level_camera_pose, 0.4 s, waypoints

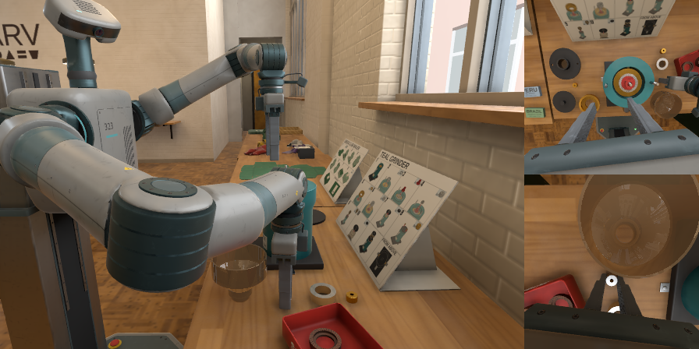R 45 433 608, 0 100 0, 15 0 99, 26. L 27 159 883, 1 100 0, 10 0 -99, 73. Base. Camera 449, 0 24 97, 100 2 0
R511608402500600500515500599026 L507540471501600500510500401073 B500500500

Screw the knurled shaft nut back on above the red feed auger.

R511604402500600500512500599016 L489543495500600500529500404126
